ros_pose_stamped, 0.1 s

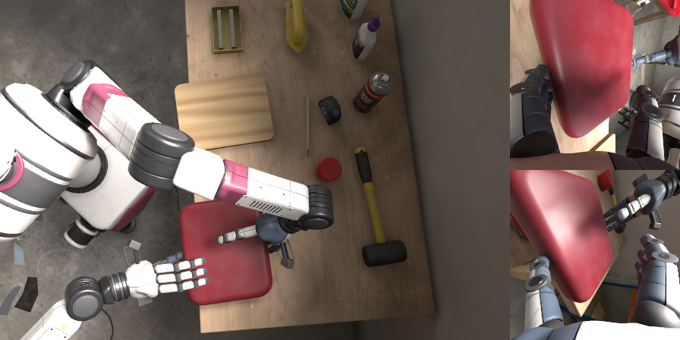R 594 81 107, 49 76 -43, 46 19 87, 126, tips 0 -82 142, 23 74 147, 0 74 147, -23 74 147. L 664 214 91, -25 -62 -75, -62 -49 61, 126, tips 0 76 145, 23 -75 146, 0 -76 146, -23 -76 146. Camera 654 243 1009, -10 12 -99, 76 65 0
right_pose: {position: {x: 0.5935, y: 0.0809, z: 0.1072}, orientation: {x: 0.353, y: 0.767, z: 0.531, w: 0.073}}
right_gripper: {position: 0.1261}
right_thumb: {thumb_x: 0.0000, thumb_y: -0.0823, thumb_z: 0.1418}
right_index: {index_x: 0.0230, index_y: 0.0737, index_z: 0.1467}
right_middle: {middle_x: 0.0000, middle_y: 0.0737, middle_z: 0.1467}
right_ring: {ring_x: -0.0230, ring_y: 0.0737, ring_z: 0.1467}
left_pose: {position: {x: 0.6636, y: 0.2136, z: 0.0915}, orientation: {x: 0.862, y: -0.359, z: 0.002, w: 0.357}}
left_gripper: {position: 0.1261}
left_thumb: {thumb_x: 0.0000, thumb_y: 0.0757, thumb_z: 0.1449}
left_index: {index_x: 0.0230, index_y: -0.0748, index_z: 0.1459}
left_middle: {middle_x: 0.0000, middle_y: -0.0756, middle_z: 0.1460}
left_ring: {ring_x: -0.0230, ring_y: -0.0760, ring_z: 0.1457}

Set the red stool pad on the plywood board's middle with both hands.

right_pose: {position: {x: 0.5823, y: 0.1002, z: 0.1358}, orientation: {x: 0.333, y: 0.771, z: 0.539, w: 0.065}}
right_gripper: {position: 0.1231}
right_thumb: {thumb_x: 0.0000, thumb_y: -0.0667, thumb_z: 0.1484}
right_index: {index_x: 0.0230, index_y: 0.0736, index_z: 0.1468}
right_middle: {middle_x: 0.0000, middle_y: 0.0736, middle_z: 0.1468}
right_ring: {ring_x: -0.0230, ring_y: 0.0736, ring_z: 0.1468}
left_pose: {position: {x: 0.6404, y: 0.2315, z: 0.1180}, orientation: {x: 0.868, y: -0.340, z: 0.006, w: 0.361}}
left_gripper: {position: 0.1191}
left_index: {index_x: 0.0230, index_y: -0.0680, index_z: 0.1485}
left_middle: {middle_x: 0.0000, middle_y: -0.0678, middle_z: 0.1489}
left_ring: {ring_x: -0.0230, ring_y: -0.0665, ring_z: 0.1497}
